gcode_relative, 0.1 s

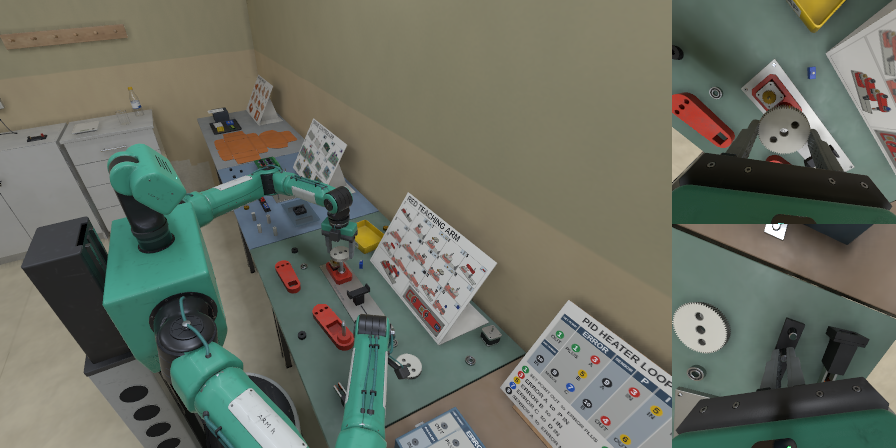R 450 -324 830, 0 0 -100, -87 -50 0, 9. L 558 86 929, 0 0 -100, 66 -75 0, 71. Base. Camera 183 -775 1713, 32 75 -58, 91 -42 -4

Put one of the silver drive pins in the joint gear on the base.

T1 G91 G1 X0.0 Y0.0 Z0.0 A0.0 B0.0 C0.0 S0.0
T2 G91 G1 X0.1 Y-0.6 Z-1.6 A0.2 B0.0 C0.6 S61.2
